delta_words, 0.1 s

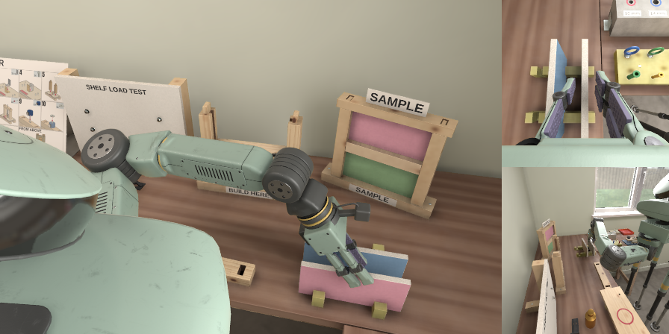R 191 594 454, 56 82 -13, -23 0 -97, 34. Base. Camera 708, -1 61 79, 100 2 0

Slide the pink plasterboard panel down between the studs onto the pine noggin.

R right 2 down 23 tipaway 0 close 11 B500500500
